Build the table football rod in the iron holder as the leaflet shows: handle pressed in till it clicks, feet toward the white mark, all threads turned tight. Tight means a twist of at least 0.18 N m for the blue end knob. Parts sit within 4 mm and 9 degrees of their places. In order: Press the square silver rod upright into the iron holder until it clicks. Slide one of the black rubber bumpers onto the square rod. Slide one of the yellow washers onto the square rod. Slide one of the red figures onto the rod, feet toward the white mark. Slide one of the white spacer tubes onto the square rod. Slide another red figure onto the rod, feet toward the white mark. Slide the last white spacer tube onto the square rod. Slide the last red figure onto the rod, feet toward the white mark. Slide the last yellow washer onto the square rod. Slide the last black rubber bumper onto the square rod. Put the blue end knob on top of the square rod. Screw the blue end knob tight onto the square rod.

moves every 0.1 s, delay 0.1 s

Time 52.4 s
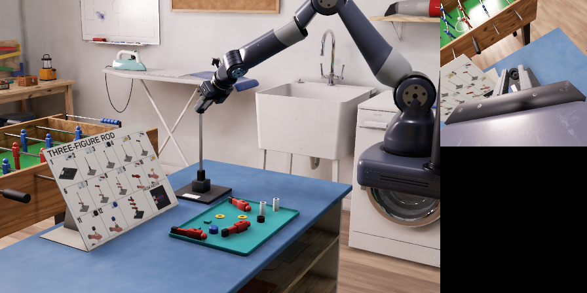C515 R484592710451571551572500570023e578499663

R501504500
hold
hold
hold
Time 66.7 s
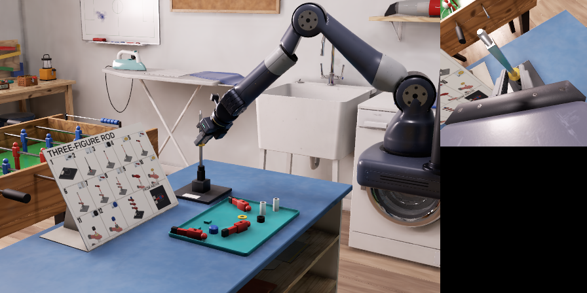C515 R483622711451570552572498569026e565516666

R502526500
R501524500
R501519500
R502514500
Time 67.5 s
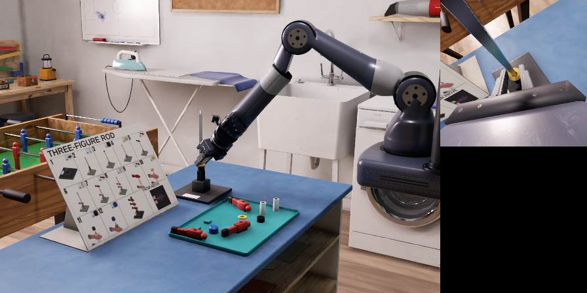C515 R483638710451570552572499569026e559528668

hold
R501499500500500500516
hold
hold
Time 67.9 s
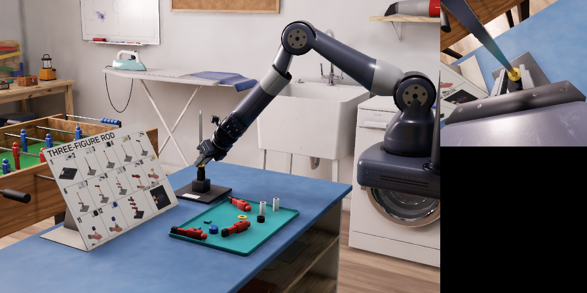C515 R483639710451570552572499569033e559528668

hold
hold
hold
R507495494
R513491488
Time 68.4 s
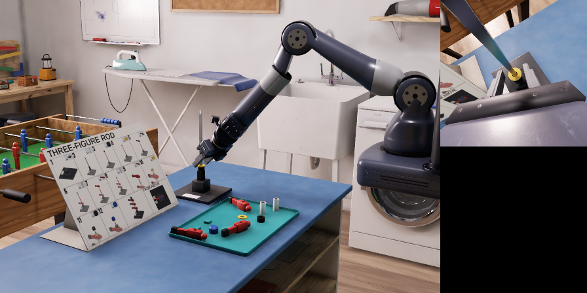C515 R484639710451570552572498569042e559528667

R519488482
R522487478500500499490
R522487472
R519490466500498499500
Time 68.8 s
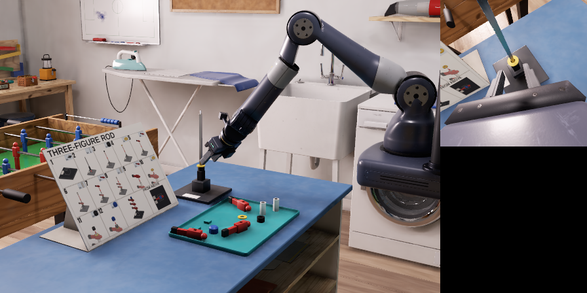C515 R491633701452570552572498569038e562520663

R511497460500496499500
R503503453500494499500
R496509450499493498500
R492511448499493498500
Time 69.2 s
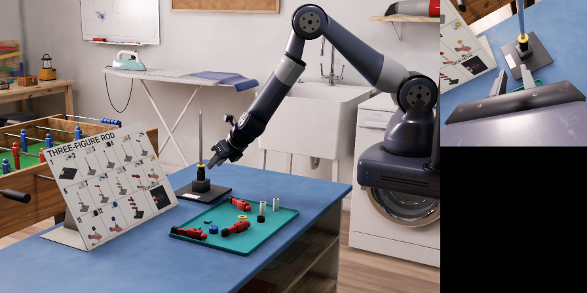C515 R495633683449571549567497574032e563516653

R490512446500493499500
R491512448500493499500
R491512448500492500500
R491512449499493500500
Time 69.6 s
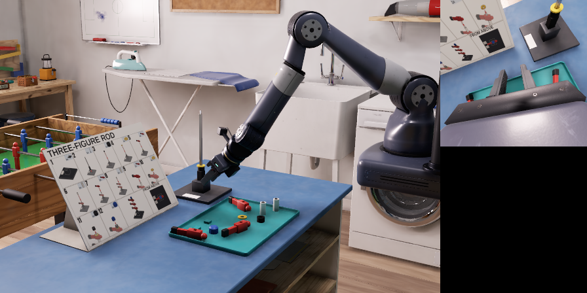C515 R490639660446572543558496581032e560520640

R491512448499493501500
R490511447499493501500
R491511450499493501500
R492510454499494502500
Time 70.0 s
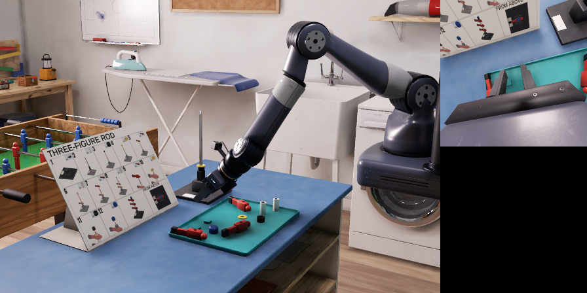C515 R485644637441572537550497587032e559527627

R493508461499496502500
R494507466499496501500
R496505476499497501500
R498503483499498501500
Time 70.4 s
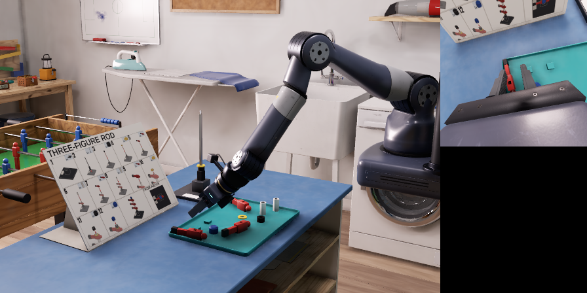C515 R482648620437571532544498590032e559533617

R499501489
R500501494499499501500
R500500497
hold
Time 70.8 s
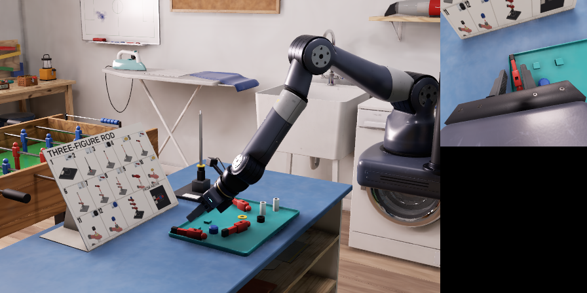C515 R481649616436571530543500590032e559535614

hold
R501499501
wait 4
R501505500
R501512501
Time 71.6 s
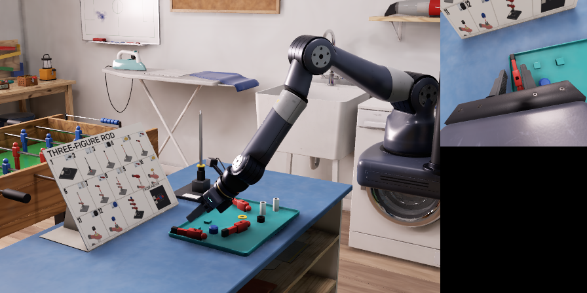C515 R481649616436571530543500591032e559535614

R500517501500499500500
R500518501
R501516500
R501512500
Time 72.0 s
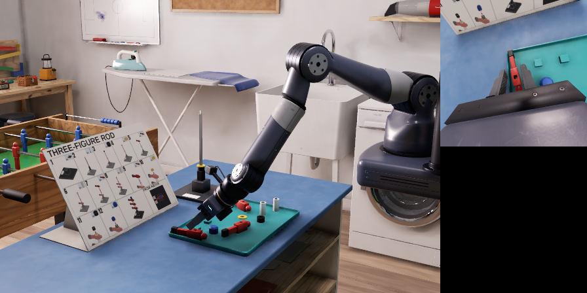C515 R481656616436571530542500591032e558541614

R501507500
R501505501
hold
hold
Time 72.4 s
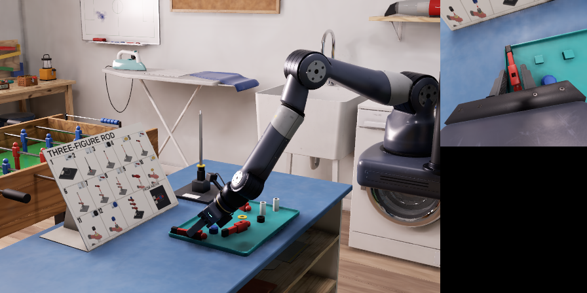C515 R481660616436571530542500591032e557545614

hold
R501499500500500500478
hold
hold
hold
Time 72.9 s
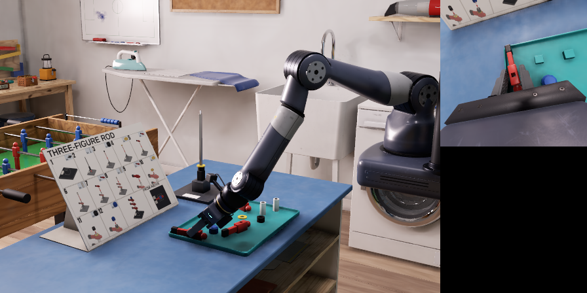C515 R481661616436571530542500591022e557545614

hold
hold
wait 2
R501490501
R501480502500501500500
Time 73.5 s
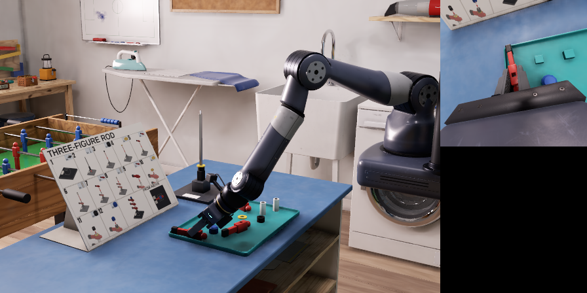C515 R481660616436571530542500591018e557545614

R501470506497506501500
R502466511493513502500
R503467517490521504500
R504473521487526506500
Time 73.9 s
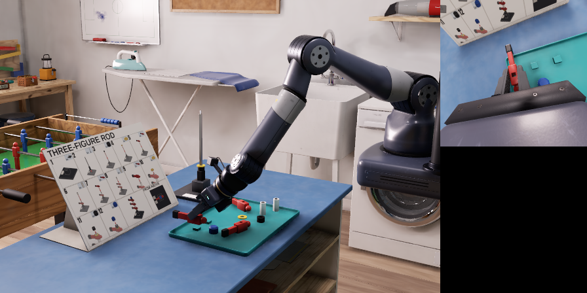C515 R481648619438571533554507584018e559535615

R504479523486528506500
R505483524486529506500
R504485523487529507500
R504486522487528507500
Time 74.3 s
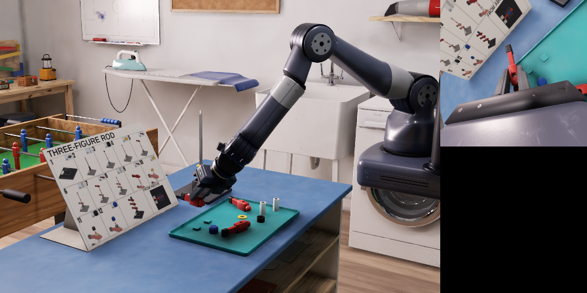C515 R483639629448574543581528551018e561528619

R505486522487529507500
R505487522487528507500
R504487521487528507500
R505487520487529507500
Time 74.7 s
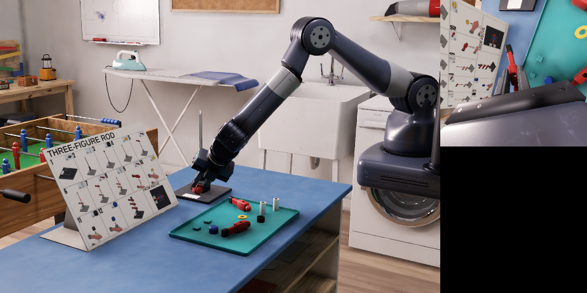C515 R485634639459578548590544506018e561524624

R505487521487529507500
R504486520488529507500
R505486521488529507500
R505487520488529507500
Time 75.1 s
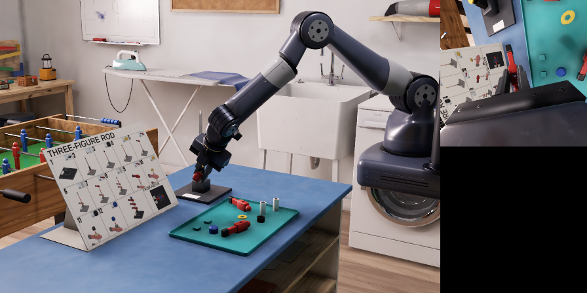C515 R486628647472583548576549459018e562520630

R504487520487530507500
R505487519487529506500
R505487519488529506500
R504487518488529506500
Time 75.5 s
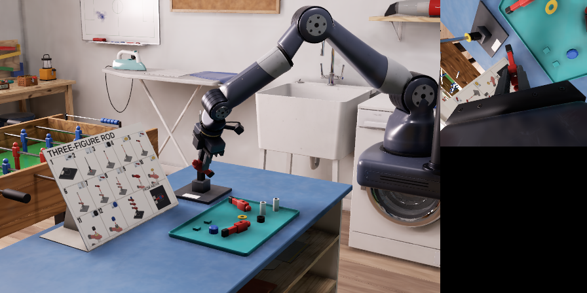C515 R488623655483590541545544422018e563517637

R504487519488530505500
R504486519487530505500
R505486518487529505500
R504486518488529504500
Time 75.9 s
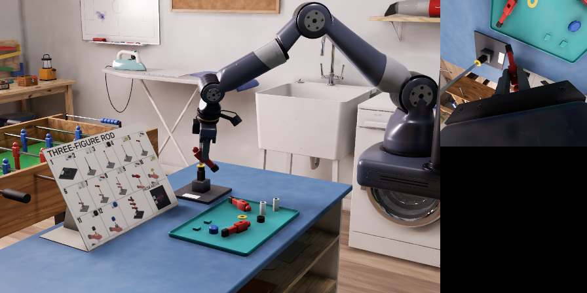C515 R489618663492595529501530404018e564514645

R504487518487530504500
R504487519487530503500
R504486518487529503500
R503485518486529503500
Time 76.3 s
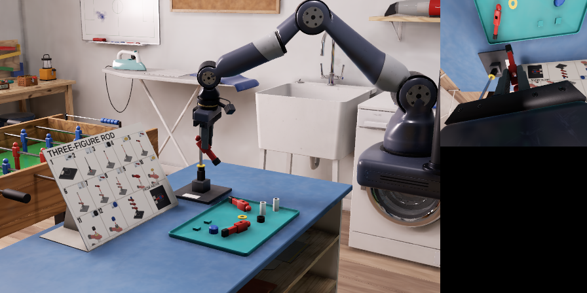C515 R491612671497599513457511410018e565512654

R503485518486528502500
R503486518486528501500
R503485518485528501500
R503485519484528501500
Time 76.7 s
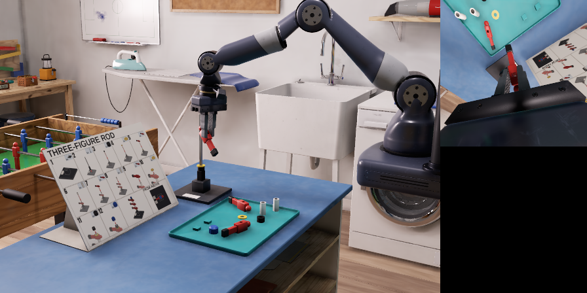C515 R491606679496600493422493437018e568511663

R502484519484528500500
R502483519483528499500
R502483519483527499500
R502483519482527499500
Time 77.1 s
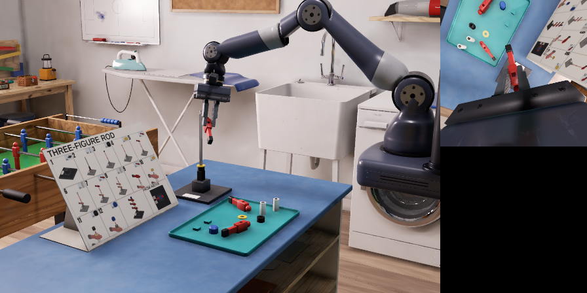C515 R491599687489595472404483479018e571511673

R502483519481525498500
R502483520480525498500
R501483519481522498500
R501483518483520498500
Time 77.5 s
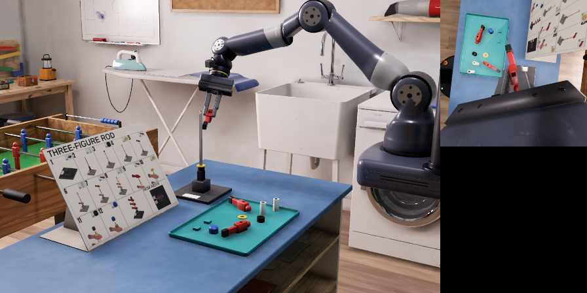C515 R492592695477585453403486522018e574513682

R501487515485516498500
R501489512487512498500
R501491510490509499500
R501492507493507500500
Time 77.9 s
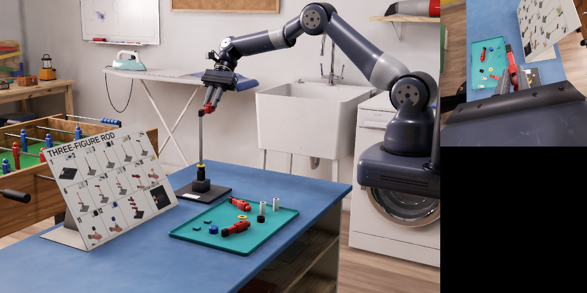C515 R491587701468575442411496545018e576515689

R501495504495505500500
R501497502497503500500
hold
hold
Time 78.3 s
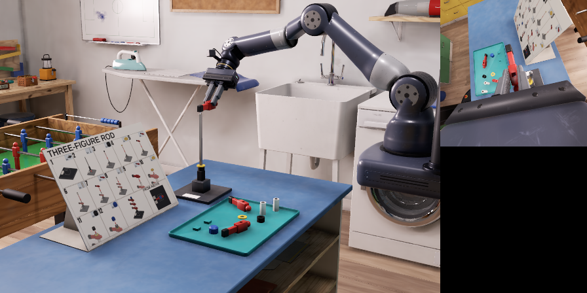C515 R491585703464571439414499551018e577516692

R501499500
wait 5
R496499502
R490500504499500499500
R486501505
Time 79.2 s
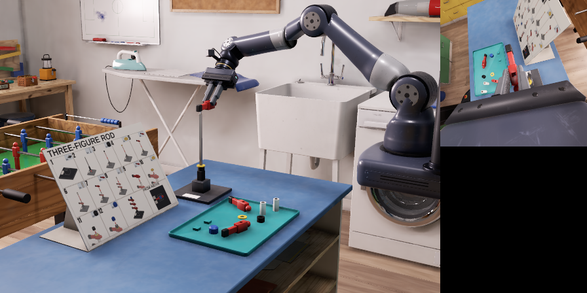C515 R490585704464571439414500551018e577517692

R486501506
R488501505
R491503504500500500500
R495505502
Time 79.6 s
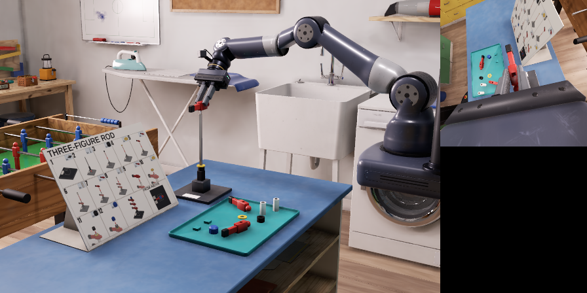C515 R484586706465571439414501550018e572526694

R499507501
R501507500
R501507500
R501506500
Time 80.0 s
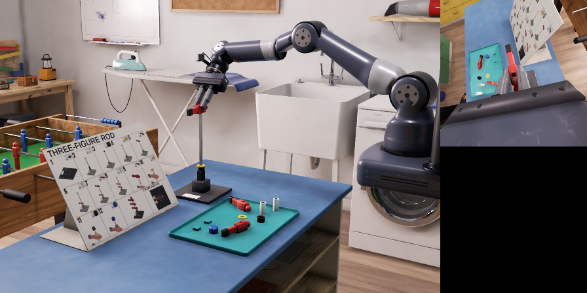C515 R483589707465571439414501550018e571529695

R502504500
hold
hold
R501499500
hold
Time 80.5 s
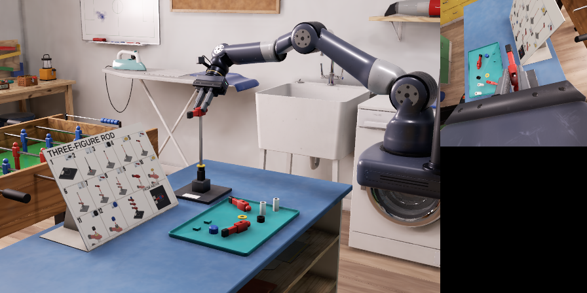C515 R483591707465571439414501550018e571530695

R501501499
R501507499
R501516500
R501525500
R501529500
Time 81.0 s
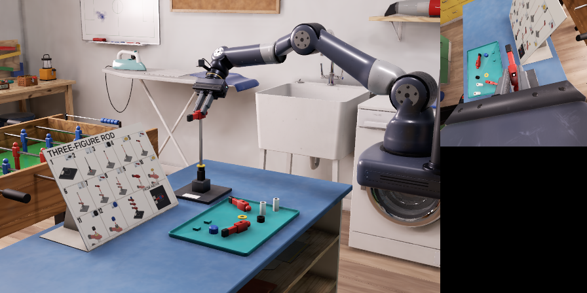C515 R483595707465571439414501550018e570531695

R501531500
R501530500
R501531500
R501531500
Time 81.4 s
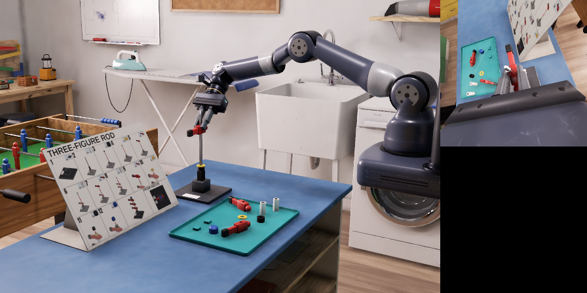C515 R483608707465571438414501550018e568538697

R501531500
R501531500500500500500
R501530500
R501528500
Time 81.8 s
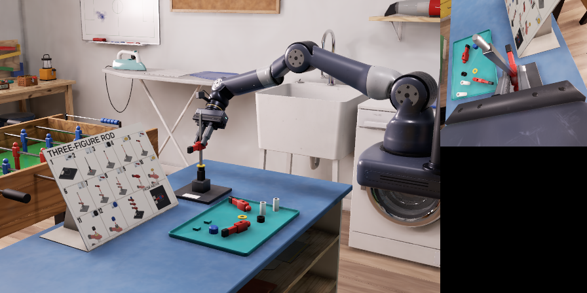C515 R483622707465571438414501550018e566546698

R501524500
R501517500
R501511500
R501507500
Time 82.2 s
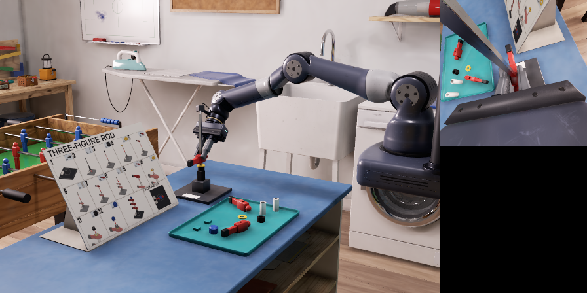C515 R483633707465571438414501550018e565554699

hold
R501500500
hold
hold
R501500500500500500514
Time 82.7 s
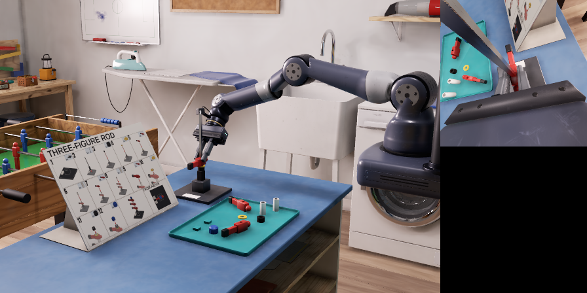C515 R483635707465571438414501550018e565556699

hold
hold
hold
hold
hold
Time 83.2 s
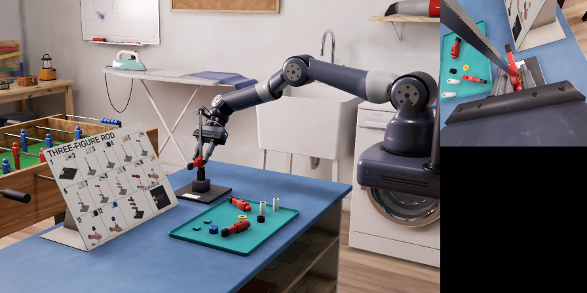C515 R483635707465571438414501550032e565556699

hold
R504493504
R508486510
R512479515499500500500
R516477515498501500500
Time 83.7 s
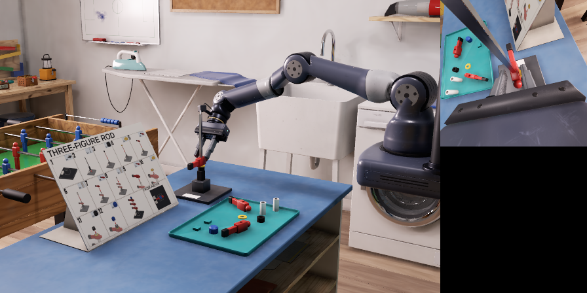C515 R485631710465570438414501550032e566554700

R524484501493505501500
R530493483490510502500
R531503470490513502500
R529511463492514501500
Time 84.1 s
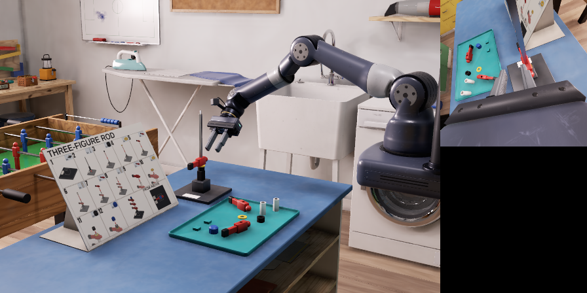C515 R495626708457563435419505559032e572541703

R529516460495514499500
R529517460499514497500
R529517461502513496500
R530518462504511494500
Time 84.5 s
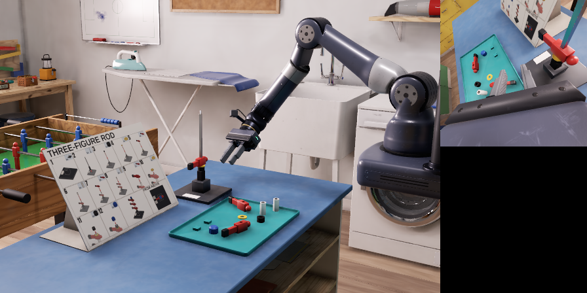C515 R507633691445561443434510574032e574526698

R531518462507508492500
R531518462509506491500
R529517465511503491500
R528516467511501491500
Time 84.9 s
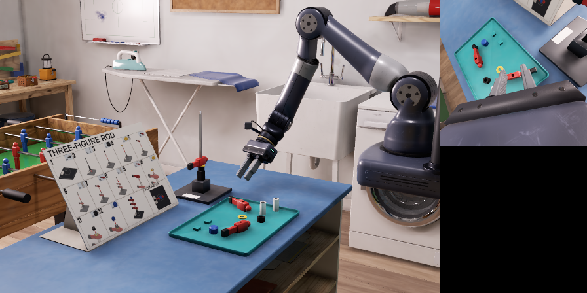C515 R520641674446573457444508583032e573518688

R525513471510499492500
R521511477509498493500
R515508483507498494500
R510506488505498496500
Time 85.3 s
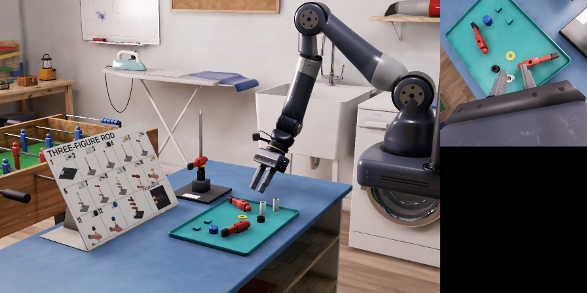C515 R530647663456584468444502583032e570515677

R507504492503498498500
R506502495502499499500
hold
hold
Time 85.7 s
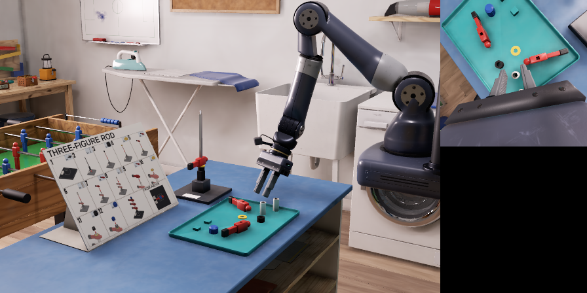C515 R532648660459587471442500582032e568514672

hold
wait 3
R501506500
R501512500
R502516500500500499500
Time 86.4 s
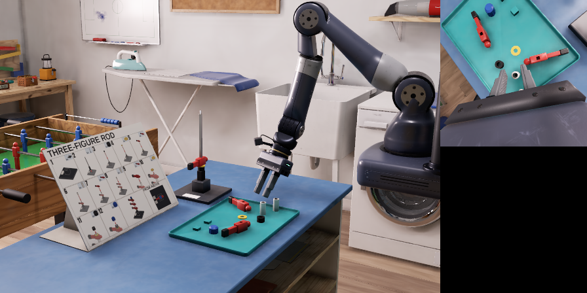C515 R532649660459587471442500582032e568515672

R502517499
R502515499
R501512500
R501507500
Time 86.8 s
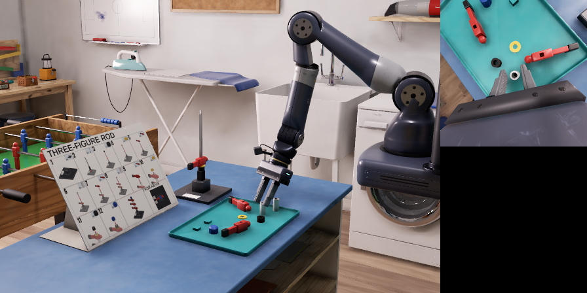C515 R533657659460587471442500582032e564522673

R501504500
R502502500499500500500
hold
hold
